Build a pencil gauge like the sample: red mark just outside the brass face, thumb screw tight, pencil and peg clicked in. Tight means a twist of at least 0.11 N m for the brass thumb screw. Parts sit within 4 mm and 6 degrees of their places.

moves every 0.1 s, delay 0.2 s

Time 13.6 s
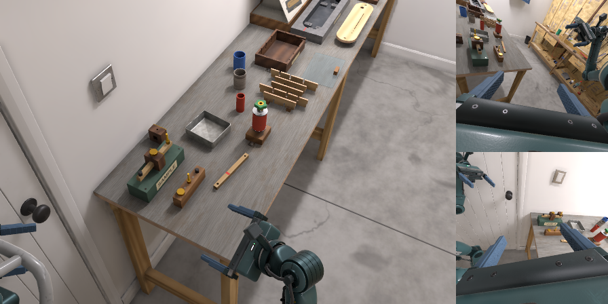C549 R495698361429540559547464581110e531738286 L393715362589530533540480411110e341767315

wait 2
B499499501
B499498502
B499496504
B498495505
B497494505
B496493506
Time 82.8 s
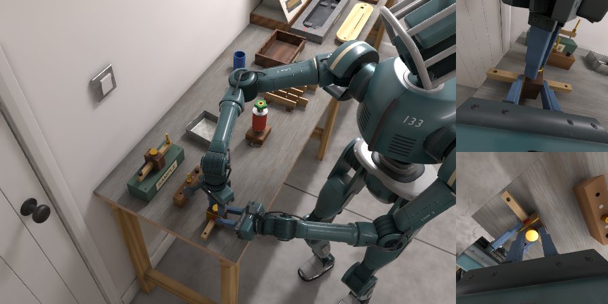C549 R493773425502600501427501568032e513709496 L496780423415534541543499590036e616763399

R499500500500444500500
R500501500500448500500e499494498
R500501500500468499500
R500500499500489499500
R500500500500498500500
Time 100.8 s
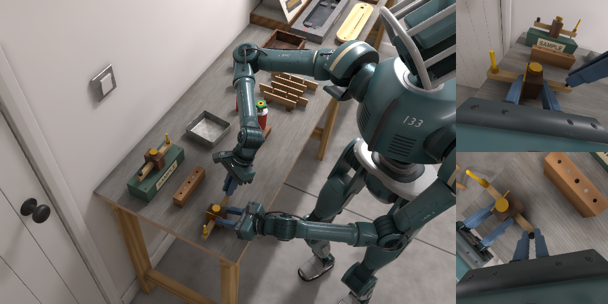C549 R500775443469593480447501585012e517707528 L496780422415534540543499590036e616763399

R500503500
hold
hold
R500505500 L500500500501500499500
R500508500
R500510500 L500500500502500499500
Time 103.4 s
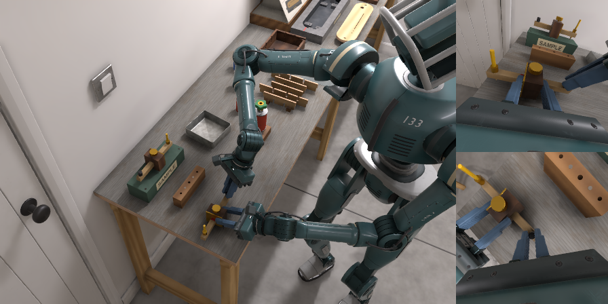C549 R500778443469593480447501585018e517709527 L496780423415534541543499590041e616763399

hold
hold
R500496500 L502500498
R500488500 L507499496
R502476501e499486503 L514496493
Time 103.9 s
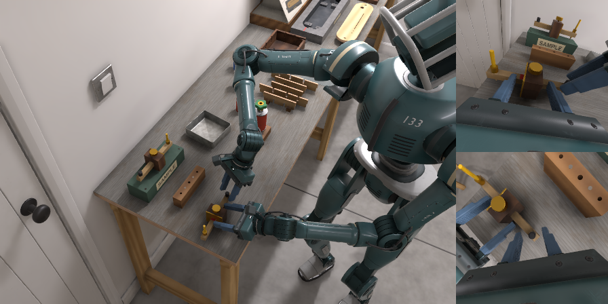C549 R500777443469593480447501585040e517709527 L496780422415534541543499590063e616763399

R505465503e500483507 L520492490
R510460507e502484510 L521486490500499500500
R516462512 L519482491
R517469512 L514483492
R513479508 L509487495
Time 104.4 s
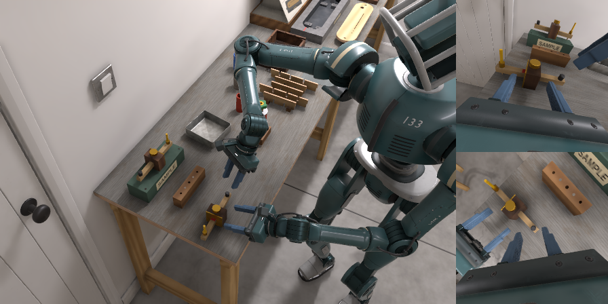C549 R504761445469593479447501585040e517702530 L505775418415534540542499591063e624767397

R508489504 L505493497
R503496502 L502497499
hold
R500500500
hold
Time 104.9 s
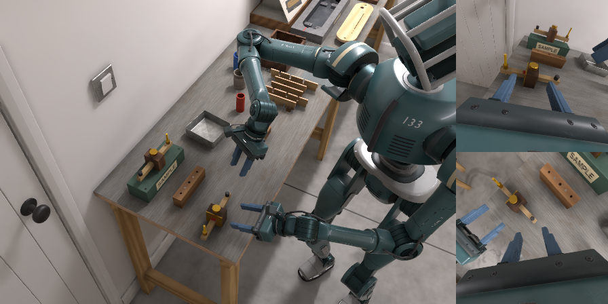C549 R508753448469593480447501585040e519699535 L509770416415534540542499591063e627768395

hold
hold
hold
hold
hold
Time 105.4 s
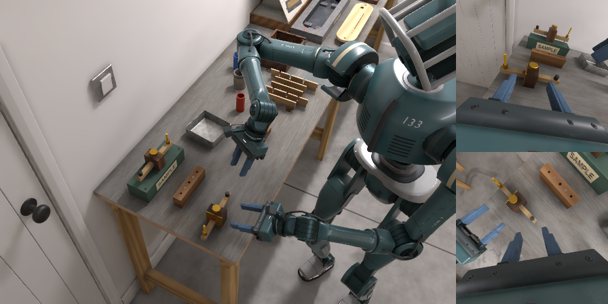C549 R509753448469593480447501585040e519699535 L509770416415534540542499591063e627768395

hold
hold
hold
hold
hold
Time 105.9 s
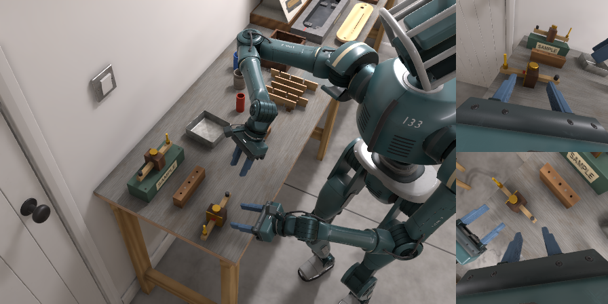C549 R509753448469593480447501585040e519699535 L509770416415534540542499591063e627768395

done
